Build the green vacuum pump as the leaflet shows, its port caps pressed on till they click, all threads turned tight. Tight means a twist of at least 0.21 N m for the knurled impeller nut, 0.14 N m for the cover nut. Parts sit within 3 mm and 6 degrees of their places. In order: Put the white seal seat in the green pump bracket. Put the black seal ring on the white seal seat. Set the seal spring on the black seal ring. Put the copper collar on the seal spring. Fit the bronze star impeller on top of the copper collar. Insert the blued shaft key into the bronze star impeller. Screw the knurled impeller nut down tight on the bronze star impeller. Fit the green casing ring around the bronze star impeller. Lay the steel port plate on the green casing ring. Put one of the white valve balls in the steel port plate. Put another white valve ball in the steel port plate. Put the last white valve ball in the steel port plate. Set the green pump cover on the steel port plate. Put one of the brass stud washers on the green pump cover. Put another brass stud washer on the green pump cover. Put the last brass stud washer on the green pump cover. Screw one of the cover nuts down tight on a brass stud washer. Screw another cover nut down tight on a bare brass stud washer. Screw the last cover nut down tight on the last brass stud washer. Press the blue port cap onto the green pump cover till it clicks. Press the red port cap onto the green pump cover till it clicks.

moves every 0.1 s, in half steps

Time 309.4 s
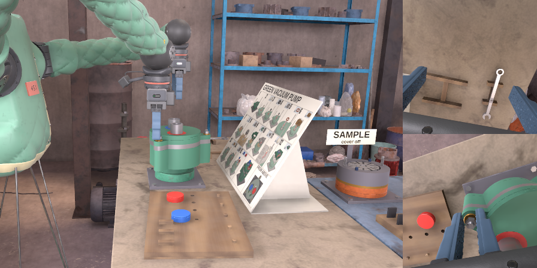C513 R474567513500600500490500599017e429461406 L481552610500600500482500598110e436510727

R499496498500452500500
R499496496500410500500
R500498494500388500500e510536485
R503498495500382500500
R503498497500382500500
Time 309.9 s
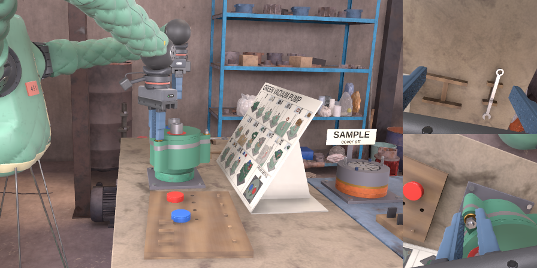C513 R475567512500600500427500568017e429467403 L481552610500600500482500598110e436510727

R504496499499380498500e514530492
R504498499499382498500
R504498501500380500500
R505498503500380500500e516524499
R503496503500390500492
